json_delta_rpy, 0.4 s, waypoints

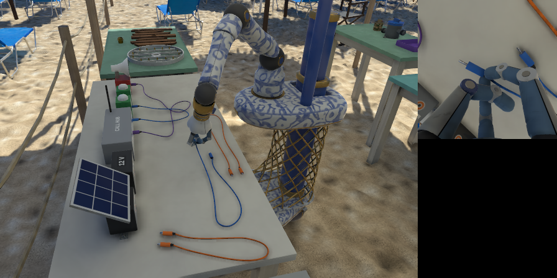R 467 273 58, 9 -29 -95, -26 92 -30, 13, tips 0 28 102, 8 0 137, -8 0 137. Base. Camera 656 1270 735, -20 -82 -54, -97 23 1

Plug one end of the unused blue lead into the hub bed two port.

{"arm": {"position": {"x": 53.7, "y": -97.2, "z": 7.6}, "rotation": {"roll": 0.4, "pitch": 0.8, "yaw": 35.0}, "grip": 0.08, "thumb": {"thumb_x": 0.0, "thumb_y": -0.3, "thumb_z": 0.4}, "index": {"index_x": -13.8, "index_y": -2.3, "index_z": -8.7}, "middle": {"middle_x": 14.2, "middle_y": -1.3, "middle_z": -8.5}}, "base": {"forward": 0.1, "left": 0.0, "turn_left": 0.0}}
